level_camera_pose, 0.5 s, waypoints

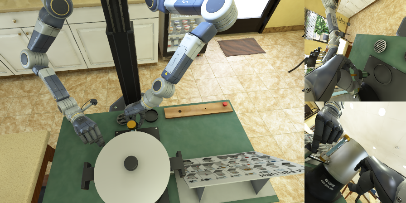R -218 621 240, 47 61 -64, 53 -77 -35, 27, tips 15 18 124, 15 76 125, 6 43 74, -10 40 66, -22 39 60. L -93 643 341, -10 90 -42, 97 0 -24, 18, tips 16 -23 124, 15 -68 125, 7 -44 65, -10 -40 58, -21 -41 52. Base. Camera 807, -1 81 59, 100 2 0
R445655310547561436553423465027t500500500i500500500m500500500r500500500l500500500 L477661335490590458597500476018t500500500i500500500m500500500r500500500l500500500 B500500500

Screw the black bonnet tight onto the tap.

Rm500500499l500501499 L477661335463591481545500410004t500497500i500502500m500499498r499499499l500499499
